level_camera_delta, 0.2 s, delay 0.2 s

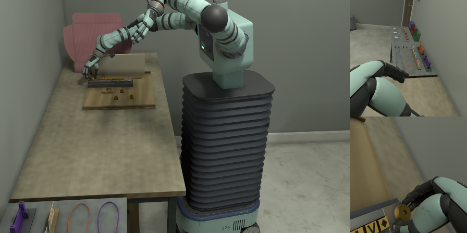R -426 801 1987, 0 100 0, -80 0 -60, 27, tips 12 19 105, 18 59 106, 4 59 106. L -151 402 1440, -78 63 -4, -24 -24 94, 81, tips 13 10 103, 18 -89 104, 3 -89 105. Base. Camera 860, 1 46 89, 100 -2 0

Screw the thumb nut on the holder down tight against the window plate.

R500501500499490500478t500502499i500493500m500490500
